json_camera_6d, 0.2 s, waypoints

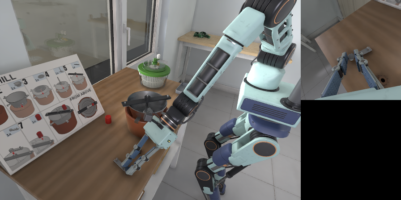R -69 221 591, -67 74 -1, -55 -49 67, 22. Base. Camera 547, 8 -83 -55
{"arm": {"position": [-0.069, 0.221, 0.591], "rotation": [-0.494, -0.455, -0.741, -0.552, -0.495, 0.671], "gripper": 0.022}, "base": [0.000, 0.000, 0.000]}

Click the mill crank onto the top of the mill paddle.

{"arm": {"position": [-0.067, 0.200, 0.582], "rotation": [-0.493, -0.455, -0.741, -0.552, -0.495, 0.671], "gripper": 0.000}, "base": [0.000, 0.000, 0.000]}
